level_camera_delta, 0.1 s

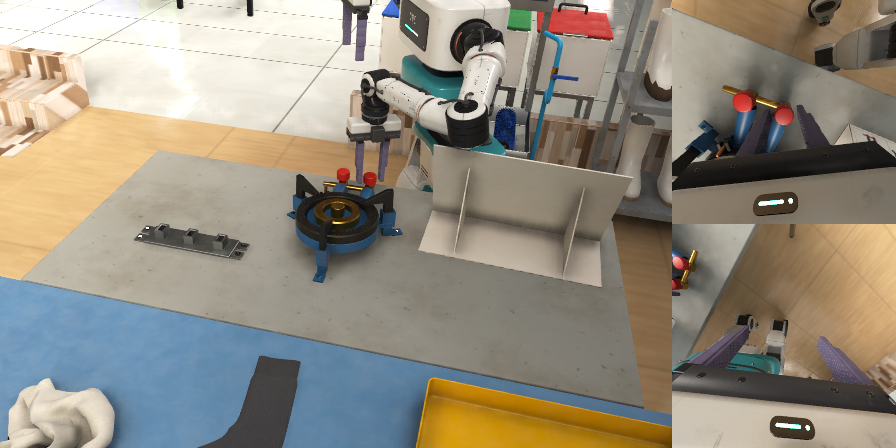R 69 631 1874, 0 100 0, -25 0 97, 128. L 116 847 1501, 0 100 0, 97 0 23, 48. Base. Camera 1722, 2 55 83, 100 -3 0

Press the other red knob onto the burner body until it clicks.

L501500499500500500500
